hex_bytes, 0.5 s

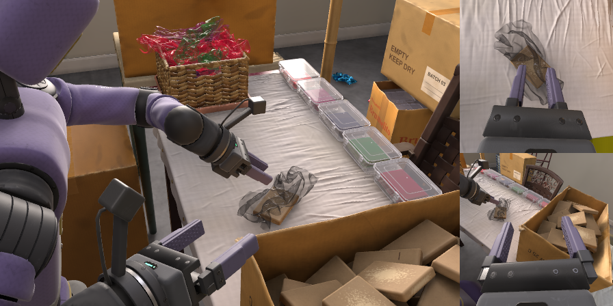R -11 343 322, 67 7 74, 71 -35 -61, 68. L 61 511 645, 76 64 12, 15 0 -99, 28. Camera 605, 0 59 81, 100 0 0

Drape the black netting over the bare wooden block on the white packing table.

8027FE7FD80080080000084C8014F8800800800982
